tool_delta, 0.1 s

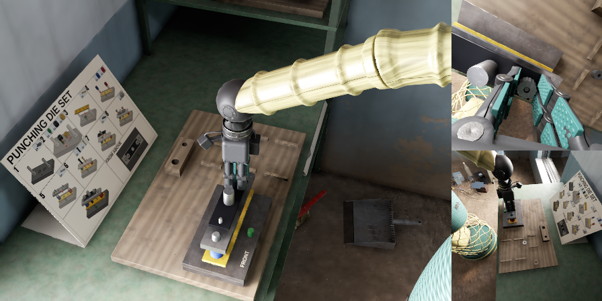R 16 899 777, 0 100 0, 16 0 99, 29. Camera 1080, -1 72 69, 100 1 0

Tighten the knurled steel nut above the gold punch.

R500500500500500500505
